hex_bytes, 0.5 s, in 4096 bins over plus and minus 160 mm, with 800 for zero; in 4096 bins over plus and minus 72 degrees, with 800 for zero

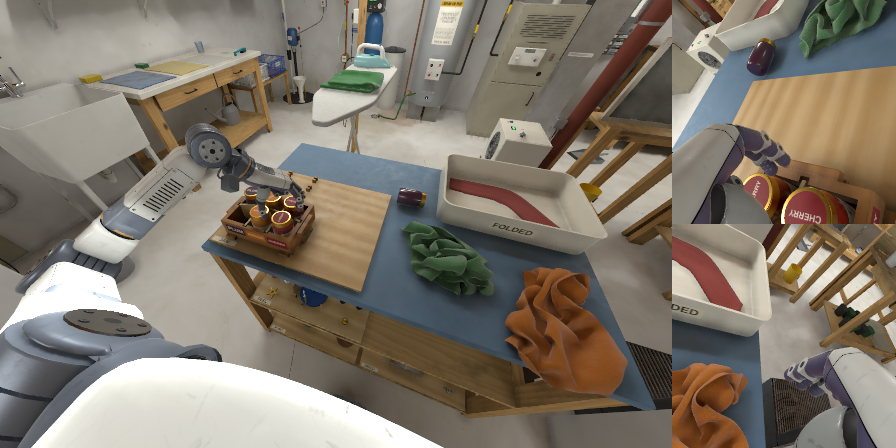R 518 300 160, 0 100 0, 76 0 65, 96, tips 15 -12 123, 21 106 124, 4 106 125, -13 107 122, -28 104 102. L -142 409 425, 0 100 -1, -91 -1 -42, 76, tips 14 -1 124, 24 -92 126, 6 -92 126, -10 -40 65, -22 -40 57. Camera 543, 0 74 68, 100 0 0

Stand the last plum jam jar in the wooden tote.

7FF7FF8008008008000008008008008008008008008008008008008008008008008243127BC8057FE6C834280080080080080080080080080080080080080480780F
